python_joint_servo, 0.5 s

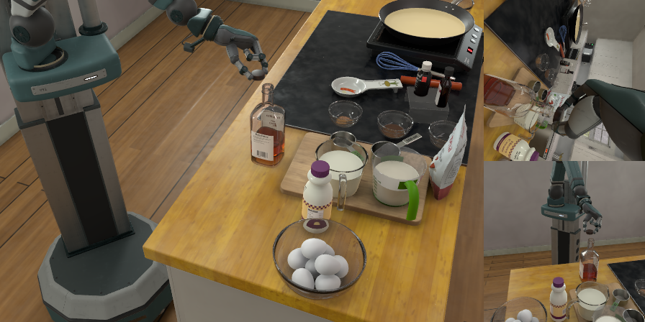R joints -49 22 112 -15 -66, 491 464 270, 80 8 -60, -11 99 -1, 16, tips 15 26 124, 15 69 125, 6 45 63. Torso joints 793. Camera 1492 -36 937, -69 31 -65, 43 90 -3
arm.servo_j([-0.861, 0.380, 1.959, -0.265, -1.152])
arm.gripper.move(0.016)
arm.move_thumb(0.015, 0.026, 0.124)
arm.move_index(0.015, 0.069, 0.125)
arm.move_middle(0.006, 0.045, 0.063)
torso.move(0.793)

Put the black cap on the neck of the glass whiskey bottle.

arm.servo_j([-0.892, 0.389, 1.953, -0.270, -1.148])
arm.gripper.move(0.001)
arm.move_thumb(0.015, 0.039, 0.121)
arm.move_index(0.017, 0.056, 0.122)
arm.move_middle(0.006, 0.044, 0.063)
